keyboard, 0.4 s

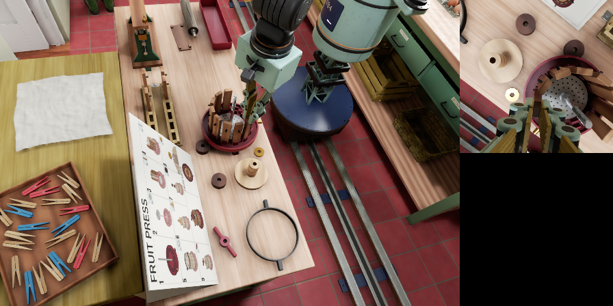R 130 650 500, 0 100 0, -70 0 71, 9. Camera 816, 9 87 49, 99 -11 0

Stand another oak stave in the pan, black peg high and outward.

> f10 x9
